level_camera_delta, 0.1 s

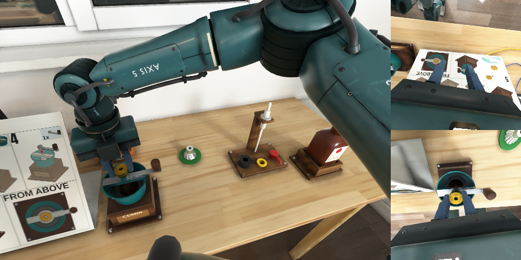R -169 339 258, 0 100 -1, 92 0 40, 29. L -417 290 114, 0 100 0, -99 0 -14, 48. Base. Head -8 41. Camera 499, 0 66 76, 100 0 0

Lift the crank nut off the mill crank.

R501500500500446501471 L500500500 B500500500
